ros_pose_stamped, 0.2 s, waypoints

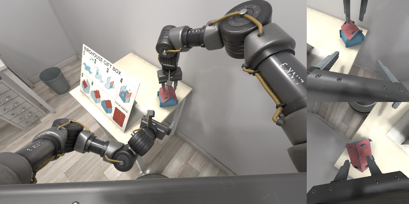R 599 -106 127, 1 -9 -100, -11 99 -9, 50. L 437 -55 90, 73 -44 -53, -51 -86 0, 110. Base. Camera 123 -2 695, 56 -2 -83, -4 -100 0
right_pose: {position: {x: 0.5988, y: -0.1061, z: 0.1267}, orientation: {x: -0.057, y: 0.997, z: -0.046, w: 0.004}}
right_gripper: {position: 0.0500}
left_pose: {position: {x: 0.4368, y: -0.0553, z: 0.0897}, orientation: {x: 0.844, y: -0.233, z: 0.466, w: 0.130}}
left_gripper: {position: 0.1096}
base: {forward: 0.0000, left: 0.0000, turn_left: 0.000}

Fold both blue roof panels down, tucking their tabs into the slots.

right_pose: {position: {x: 0.5814, y: -0.1263, z: 0.1606}, orientation: {x: -0.057, y: 0.998, z: -0.006, w: -0.002}}
right_gripper: {position: 0.0900}
left_pose: {position: {x: 0.4361, y: -0.0553, z: 0.0900}, orientation: {x: 0.843, y: -0.234, z: 0.466, w: 0.130}}
base: {forward: 0.0002, left: 0.0000, turn_left: 0.000}
